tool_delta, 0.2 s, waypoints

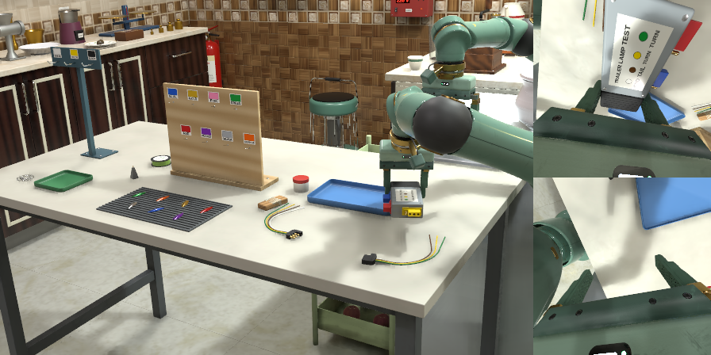R 400 426 1482, 0 100 -1, -83 0 55, 110. L 278 529 1347, 4 97 26, -98 0 18, 64. Camera 606, -2 34 94, 100 5 0

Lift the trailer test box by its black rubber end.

R500500500 L491482502506500523490
